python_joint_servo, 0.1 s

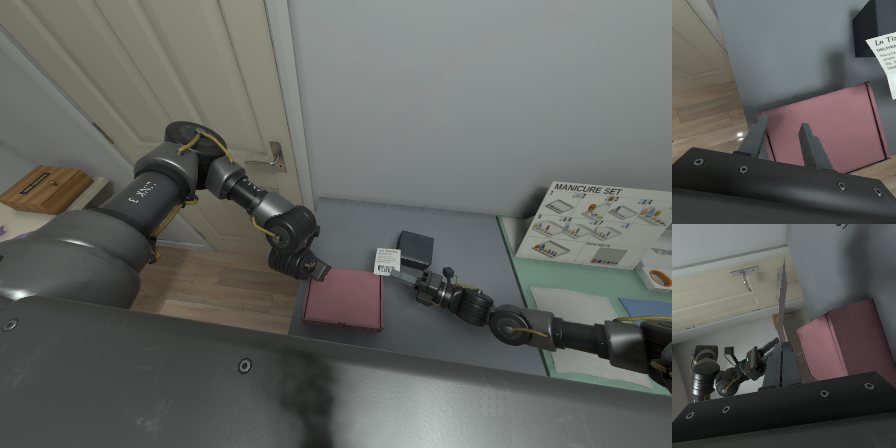R joints 37 53 -102 106 21 14 -49, 389 -129 164, 37 91 -21, -8 -19 -98, 0. L joints 78 15 -121 126 -62 -52 -13, 389 100 161, 36 -18 -92, -45 -89 0, 44. Torso joints 917. Base. Head 8 56. Camera 121 10 800, 55 8 -83, 14 -99 0
right.servo_j([0.647, 0.917, -1.785, 1.845, 0.364, 0.251, -0.864])
right.gripper.move(0.000)
left.servo_j([1.366, 0.264, -2.107, 2.193, -1.087, -0.904, -0.218])
left.gripper.move(0.044)
torso.move(0.917)
base.move(0.000, 0.000, 0.000)
head.move(0.141, 0.979)

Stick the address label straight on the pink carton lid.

right.servo_j([0.640, 0.822, -1.795, 1.858, 0.329, 0.183, -0.912])
left.servo_j([1.366, 0.265, -2.107, 2.193, -1.085, -0.904, -0.221])
head.move(0.139, 0.979)
